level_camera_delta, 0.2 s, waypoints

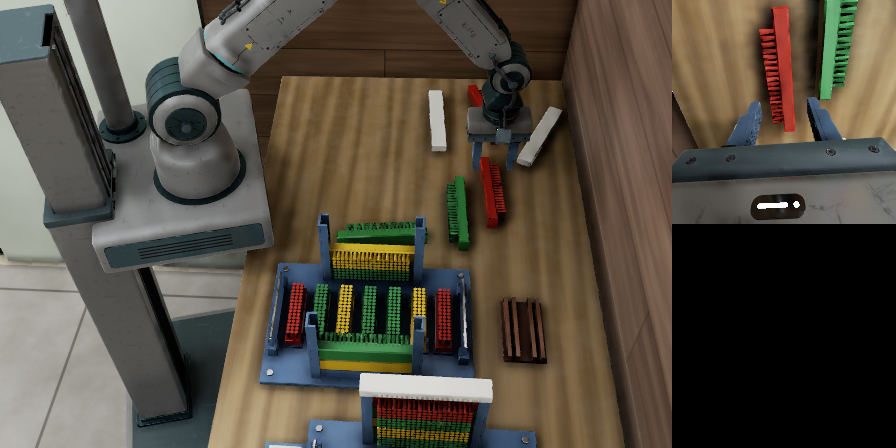R 255 1048 1065, 0 100 0, -100 0 2, 52. Base. Camera 1928, -3 75 66, 100 4 0

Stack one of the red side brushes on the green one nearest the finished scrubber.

R502514499 B500500500
